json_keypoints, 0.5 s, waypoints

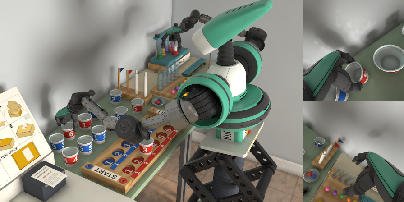R 491 -422 309, 6 0 -100, 100 0 6, 82, tips 15 -1 124, 24 95 125, 6 95 126, -10 41 66, -22 39 60. L 710 207 61, 0 0 -100, -100 -2 0, 58, tips 15 -10 125, 24 -82 126, 6 -83 126, -10 -40 65, -21 -40 59. Base. Camera -324 1243 998, 43 -76 -49, -87 -50 2
{"right": {"points": [484.1, -421.8, 428.5, 440.7, -422.3, 305.7, 542.1, -422.0, 311.9], "thumb": [15.0, -1.4, 124.2], "index": [23.8, 95.5, 125.2], "middle": [6.2, 95.0, 125.7], "ring": [-9.7, 40.6, 65.8], "little": [-21.7, 39.4, 59.5]}, "left": {"points": [709.8, 206.7, 181.2, 671.0, 206.1, 61.2, 748.8, 207.4, 61.3], "thumb": [15.3, -9.9, 124.5], "index": [23.9, -82.2, 125.7], "middle": [5.8, -83.1, 125.6], "ring": [-9.9, -40.1, 65.4], "little": [-21.2, -39.5, 59.0]}, "base": [0.0, 0.0, 0.000]}

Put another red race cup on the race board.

{"right": {"points": [485.1, -421.6, 429.4, 441.5, -422.1, 306.5, 543.4, -421.8, 312.7], "thumb": [14.9, -1.4, 124.1], "index": [23.8, 95.3, 125.8], "middle": [6.2, 95.2, 125.7], "ring": [-9.7, 40.6, 65.5], "little": [-21.5, 39.4, 59.6]}, "left": {"points": [704.6, 203.7, 216.2, 676.2, 204.0, 96.0, 734.9, 204.5, 96.5], "thumb": [15.2, -22.8, 123.4], "index": [23.5, -76.9, 125.2], "middle": [5.8, -75.8, 124.1], "ring": [-9.8, -40.0, 59.5], "little": [-20.2, -40.6, 54.6]}, "base": [-0.3, -0.1, 0.000]}
